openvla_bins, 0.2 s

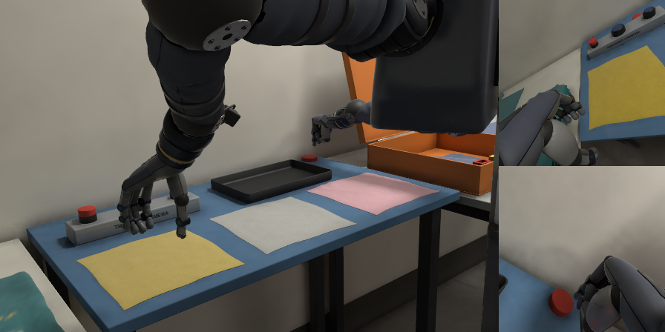R 219 -77 1661, -19 76 63, -48 -63 61, 0, tips 21 44 80, 17 47 124, 6 43 75, -10 40 66, -22 39 60. L -139 97 806, 6 96 27, 84 10 -53, 57, tips 15 -10 124, 21 -83 126, 4 -83 125, -13 -83 122, -28 -85 109. Base. Camera 441, -6 -96 -26

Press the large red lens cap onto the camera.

122 136 138 128 128 128 0 128 128 128 128 128 128 128 128 128 128 128 128 128 128 128 128 128 128 128 128 128 152 128 128 128 128 128 128 128 128 128 128 128 128 128 128 128 128 128 128
